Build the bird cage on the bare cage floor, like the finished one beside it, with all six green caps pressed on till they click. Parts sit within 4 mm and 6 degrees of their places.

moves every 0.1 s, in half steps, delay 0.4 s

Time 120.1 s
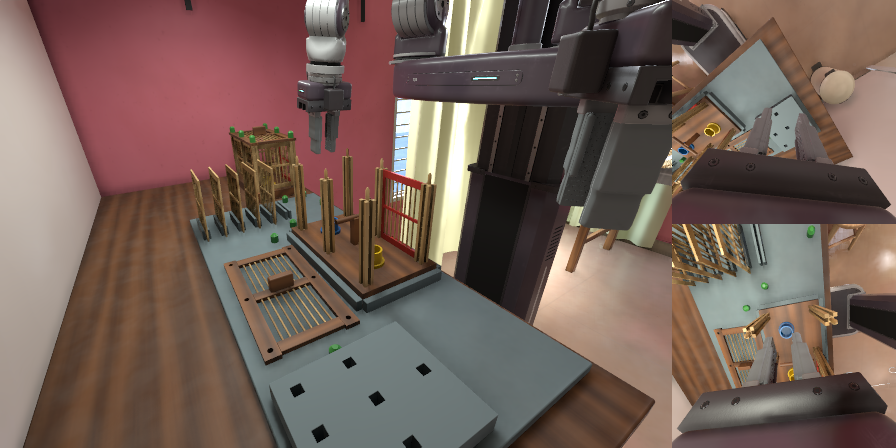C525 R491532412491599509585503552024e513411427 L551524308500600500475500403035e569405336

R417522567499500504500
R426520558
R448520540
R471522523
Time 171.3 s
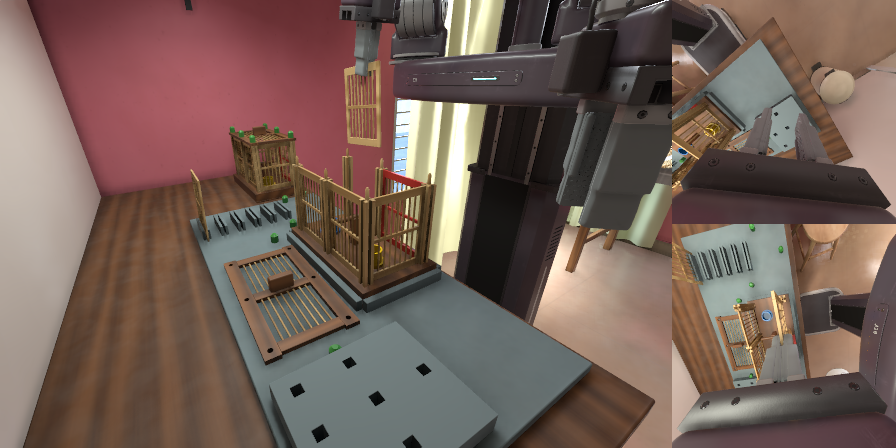C525 R513496412490599513586502552003e540388445 L550524308500600500475500403035e570406337

R500498503
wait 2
R502506501
R502512501498500499500
R500518503
R500520503
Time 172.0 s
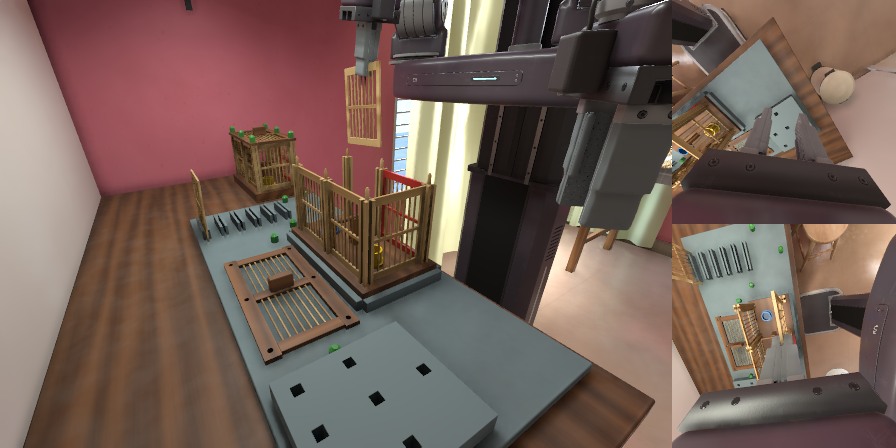C525 R513496412490599513586502552003e541388446 L550524308500600500475500403035e570406337

R500518503
R502516501500500500500
R502514501
R500510503
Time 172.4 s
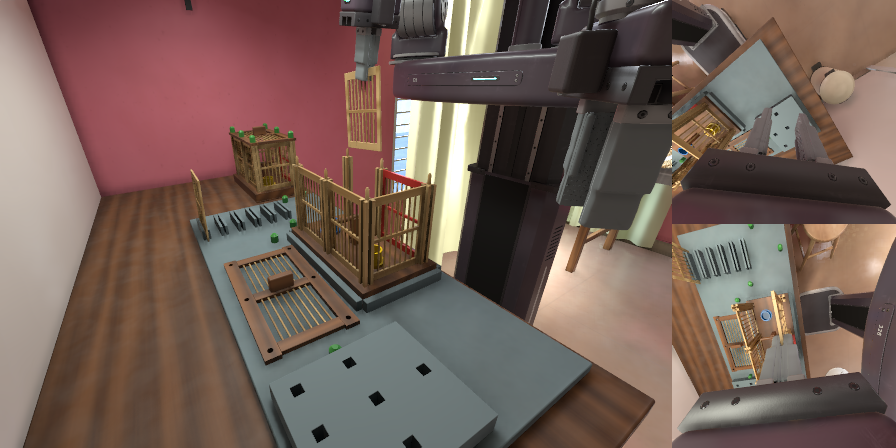C525 R513499412491599513586501552003e539389444 L550524308500600500475500403035e570406337

R499506504
R499504507
R501506506
R500508503
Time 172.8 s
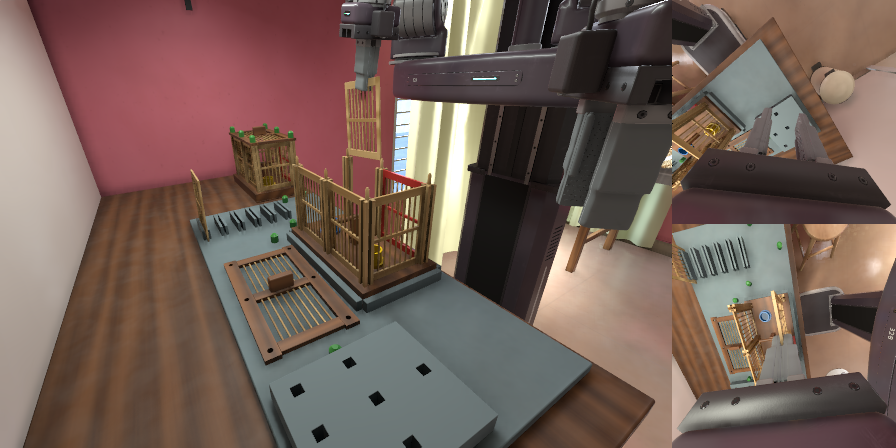C525 R513503412491599513586501552003e538390440 L550524308500600500475500403035e570406337

R503510500502500501500
R504510498503500502500
hold
R502500501
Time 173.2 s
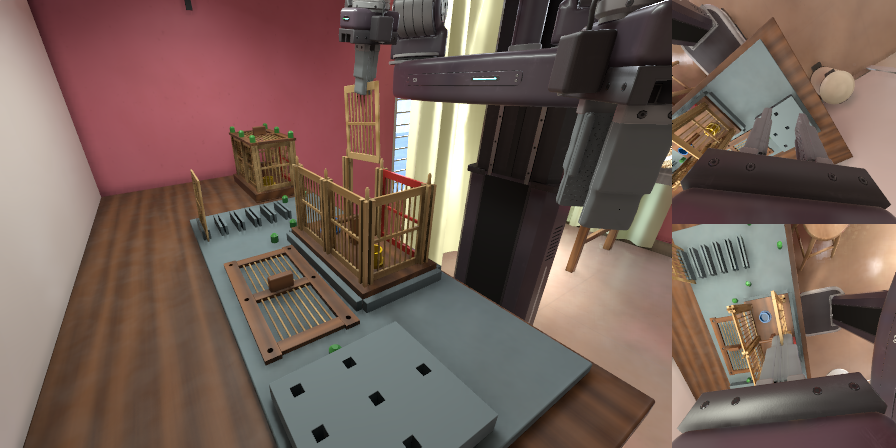C525 R512504412491599513586501552003e537391440 L550524308500600500475500403035e570406337

hold
hold
R504514498505500504500
R506530492509500505500
